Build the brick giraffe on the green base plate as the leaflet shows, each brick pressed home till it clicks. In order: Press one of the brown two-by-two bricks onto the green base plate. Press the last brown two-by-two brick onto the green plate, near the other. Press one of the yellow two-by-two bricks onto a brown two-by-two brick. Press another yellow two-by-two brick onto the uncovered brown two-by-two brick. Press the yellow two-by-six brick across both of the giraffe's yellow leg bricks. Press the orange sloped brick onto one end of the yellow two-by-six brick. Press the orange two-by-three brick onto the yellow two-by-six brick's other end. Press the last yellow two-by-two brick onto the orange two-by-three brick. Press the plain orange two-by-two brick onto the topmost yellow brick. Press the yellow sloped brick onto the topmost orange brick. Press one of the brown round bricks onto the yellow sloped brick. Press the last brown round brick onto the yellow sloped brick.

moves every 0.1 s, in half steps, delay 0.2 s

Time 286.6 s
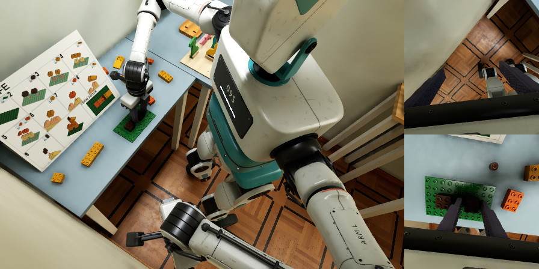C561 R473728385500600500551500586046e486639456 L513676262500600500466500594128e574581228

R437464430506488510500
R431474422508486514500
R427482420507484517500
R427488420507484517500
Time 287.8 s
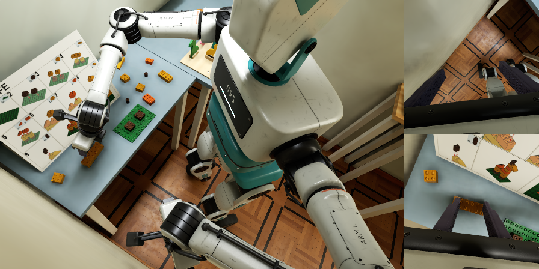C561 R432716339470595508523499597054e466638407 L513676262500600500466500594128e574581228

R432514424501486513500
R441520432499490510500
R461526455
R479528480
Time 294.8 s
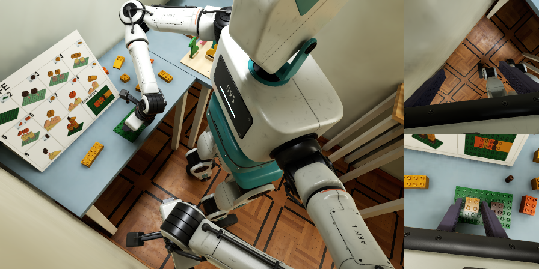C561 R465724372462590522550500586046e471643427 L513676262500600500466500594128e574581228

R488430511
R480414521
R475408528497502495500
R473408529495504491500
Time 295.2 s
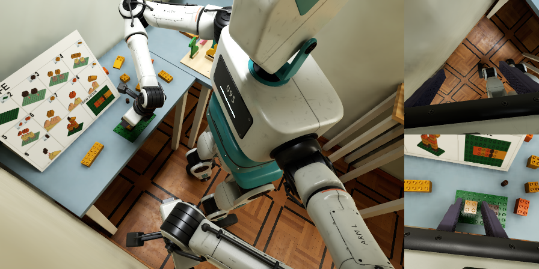C561 R464715373462590522550500587046e470639430 L513676262500600500466500594128e574581228

R471410530493504488500
R470412533492506486500
R471418542492506486500
R472430552492506486500
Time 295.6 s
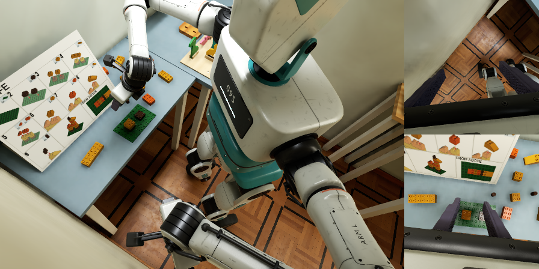C561 R458694379467593519552501586054e474627442 L513677262500600500466500594128e574581228

R476462564492506486500
R481498575492504486500
R489534578492504486500
R495558576492506486500
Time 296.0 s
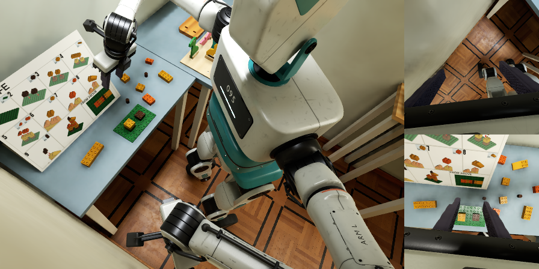C561 R452680391479597514556501583054e482622455 L513677262500600500466500594128e574581228

R500572573492506486500
R502576572490506487500
R503576570490506487500
R503574570490504487500
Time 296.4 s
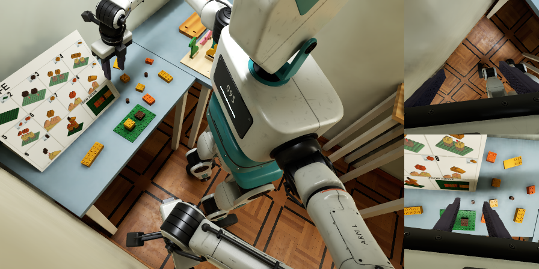C561 R451691407490599508558500581054e495625467 L513676262500600500466500594128e574581228

R501574571492504491500
R500574569
R499574563499500498500
R498570554500500500500
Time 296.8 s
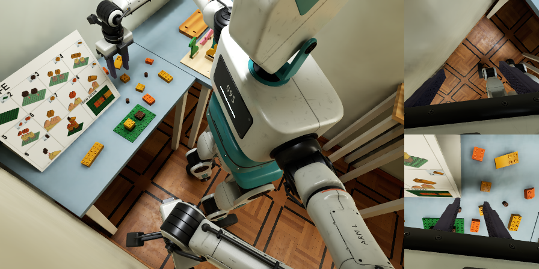C561 R451707423499600500561500579054e505626474 L513676262500600500466500594128e574581228

R499554535
R500538516
R499520503
R500506500
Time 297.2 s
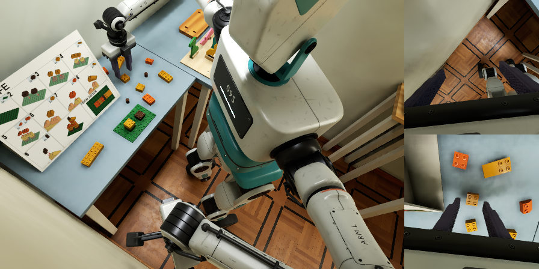C561 R451722434500600500562500579054e508627475 L513676262500600500466500594128e574581228

R500500500
hold
R500502500
R501516497
R501530497
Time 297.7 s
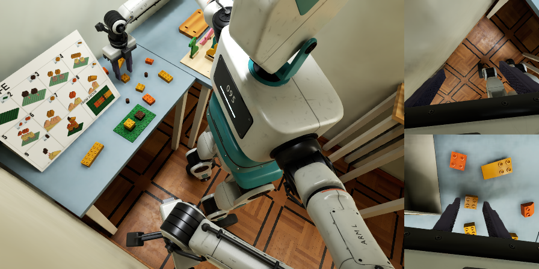C561 R451725435500600500562500579054e508628475 L513676262500600500466500594128e574581228

R501530497500498500500
R500522500
R500512500
hold
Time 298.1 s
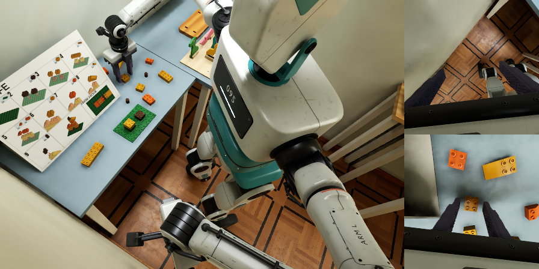C561 R451729434500600500561500579054e506629474 L513677262500600500466500594128e574581228

hold
R500498500500500500467
hold
hold
hold
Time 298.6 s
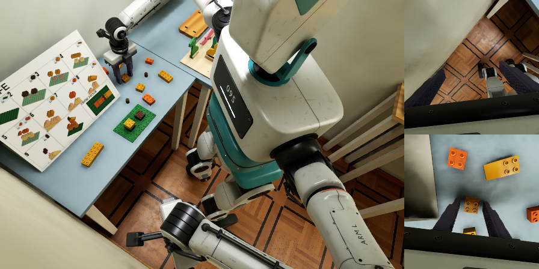C561 R451731434500600500561500579054e506629474 L513677262500600500466500594128e574581228

hold
hold
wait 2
R501482497
R504464491
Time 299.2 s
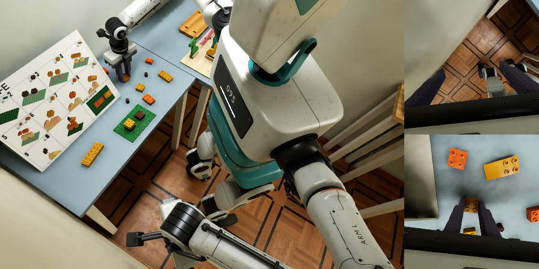C561 R451731434500600500561500579031e506629474 L513677262500600500466500594128e574581228

R515456466500498500500
R528458440500496500500
R536468422500494500500
R541478410499492498500e471502485
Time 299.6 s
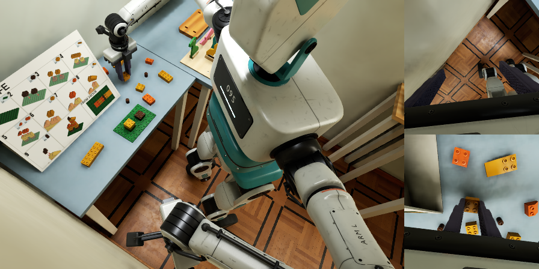C561 R453725431500600500561500580031e507628474 L513676262500600500466500594128e574581228

R543484405499492498500e461506476
R544486406500492500500e456508472
R544488406499492498500
R542488407499492498500
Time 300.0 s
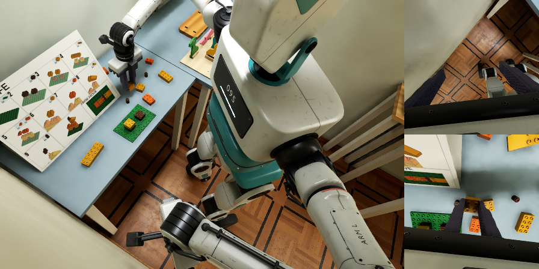C561 R461719412500600500556500583031e502628471 L513676262500600500466500594128e574580228

R541494415499494498500
R535504427500494500500
R522514453
R511520478
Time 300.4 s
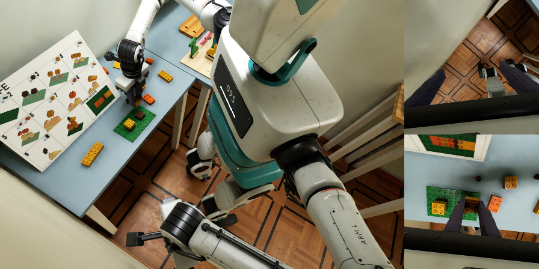C561 R470716392500600500552500586031e491632463 L513677262500600500466500594128e574581228

R502516492
hold
hold
hold
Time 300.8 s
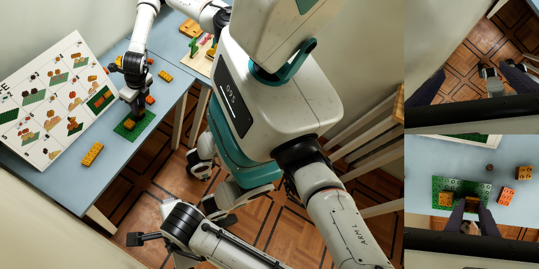C561 R473720386500600500550500586031e486635458 L513676262500600500466500594128e574581228

R501508502
R501518502
R500518500
R500512500
R500508500
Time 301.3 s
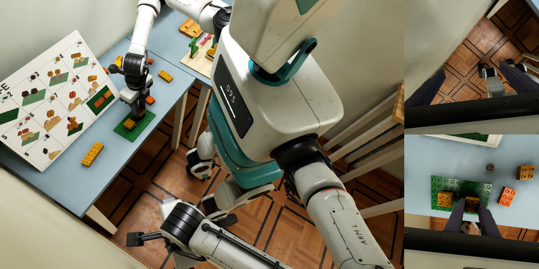C561 R474722386500600500550500586031e486635457 L513677262500600500466500594128e574581228

R500510500
R500516500
R500524500
R500522500
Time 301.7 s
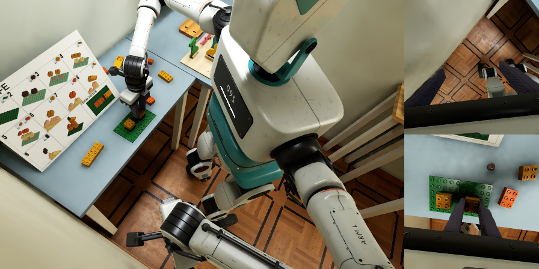C561 R474724386500600500550500586031e486636457 L513676262500600500466500594128e574581228

hold
hold
R500512500
R500502500500500500515
hold
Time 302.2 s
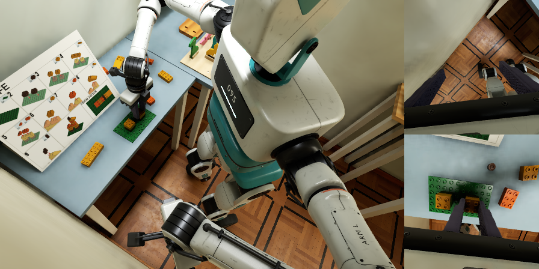C561 R474724386500600500550500586031e486636457 L513677262500600500466500594128e574581228

R500500500
hold
hold
hold
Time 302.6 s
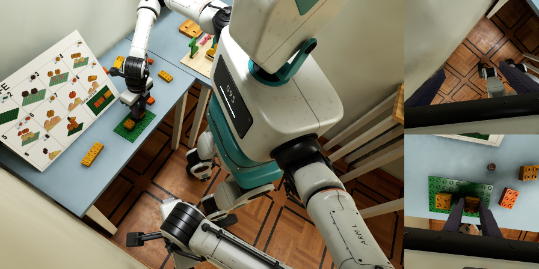C561 R474724386500600501550500587046e486637457 L513676262500600500466500594128e574581228

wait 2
R496484500
R488466502500502500500
R464460509500512500500
R436464518500524500508e499478503
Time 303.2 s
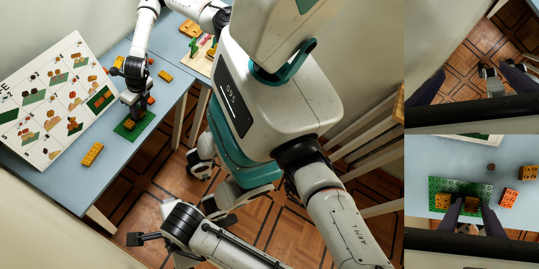C561 R473723386500600500550500586046e486636457 L513676262500600500466500594128e574581228

R413472521500540500500
R404480522500552500500
R400486515500556500500
R402490501500554500500
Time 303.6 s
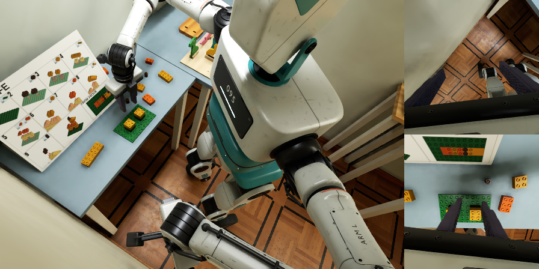C561 R461715389500600500565500576046e486632458 L513677262500600500466500594128e574581228

R415496472500552500500
R432500444501552502500
R457506421501554502500
R480510403499556503500
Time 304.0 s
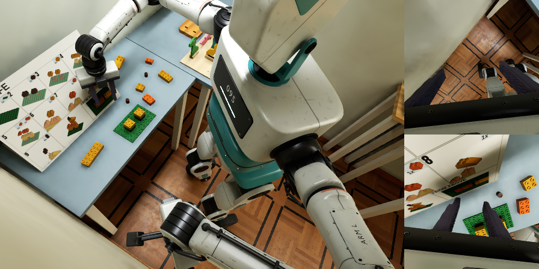C561 R440713389501600500590499543054e480633451 L513676262500600500466500594128e574581228

R495514397499556503500e465512419
R502516398501554502500e472510417
R505516399501556502500e477512414
R505516399499554503500
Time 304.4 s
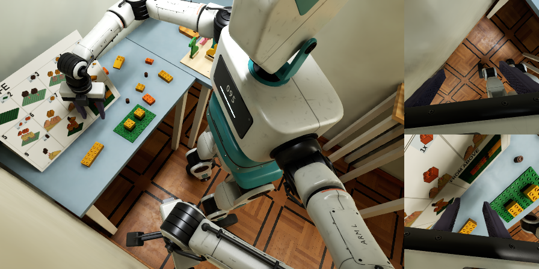C561 R434715369501600500600499503054e471636433 L513676262500600500466500594128e574581228

R504520406498540501500
R505526419498526501500
R504530447498514501500
R501528474
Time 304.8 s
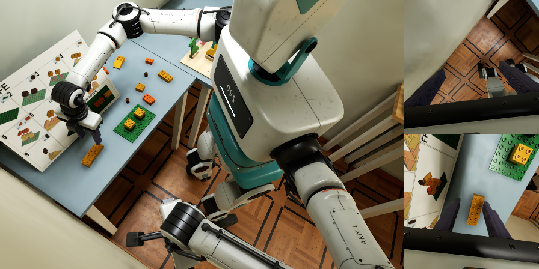C561 R435720345501600500593499464054e467640410 L513677262500600500466500594128e574580228

R501518493
R499506498
hold
hold
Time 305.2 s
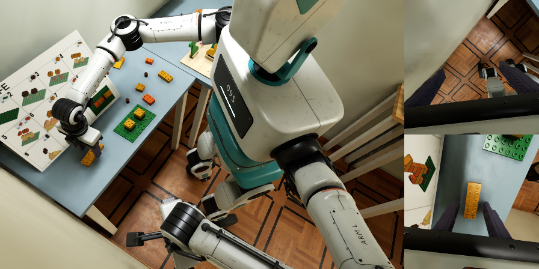C561 R436724340501600500592499460054e467642407 L513677262500600500466500594128e574580228

R500516500
R500530500
R503532501
R502522499
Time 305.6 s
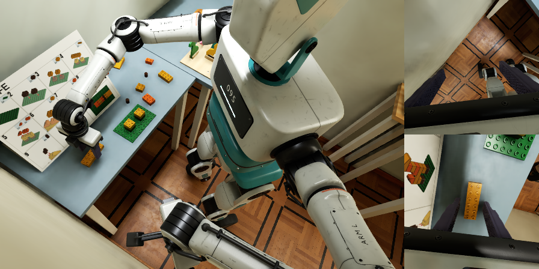C561 R436727340500600500592500461054e467643406 L513676262500600500466500594128e574580228

R500512500
hold
hold
R500500500500500500467
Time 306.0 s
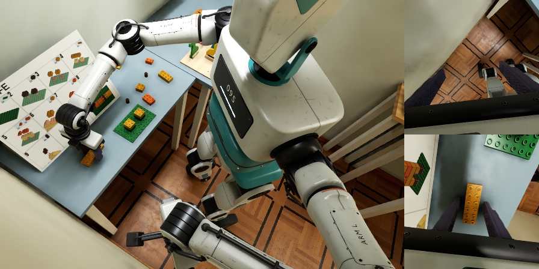C561 R436731340500600500592499461054e468645405 L513676262500600500466500594128e574580228

hold
hold
hold
hold
hold
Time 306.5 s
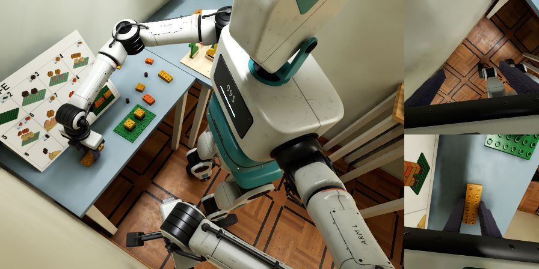C561 R436731340500600500592499461031e468645405 L513677262500600500466500594128e574580228

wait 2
R501482502
R507462508
R522450527500502500500
R541452548500504500500
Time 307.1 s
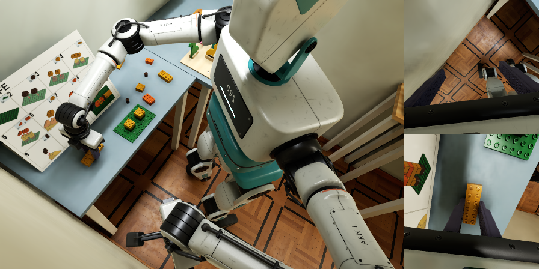C561 R436728340500600500592500461031e468645406 L513677262500600500466500594128e574580228

R555460565502506499500
R564470572502508499500
R567476577501508497500
R567476577501508497500
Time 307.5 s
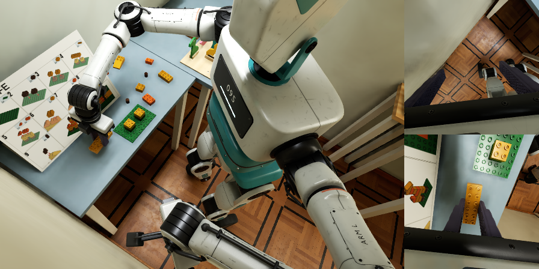C561 R445719351499600500591501458031e468640420 L513677262500600500466500594128e574580228

R569478578501508497500
R568480576501508497500
R562488568501508497500
R551498558
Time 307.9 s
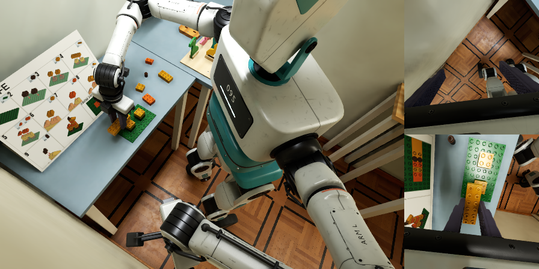C561 R460713368499600499588500452031e474637439 L513677262500600500466500594128e574581228

R533510539
R515518519
R507516508
hold
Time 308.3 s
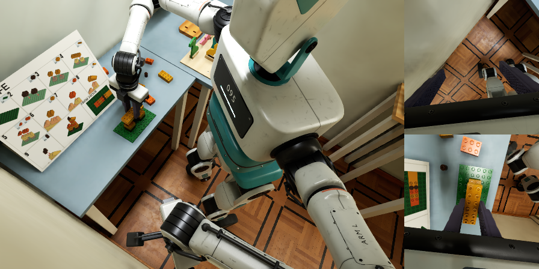C561 R469713378500600499586500450031e481635452 L513676262500600500466500594128e574581228

hold
hold
R500510500
R500520500
R500518500
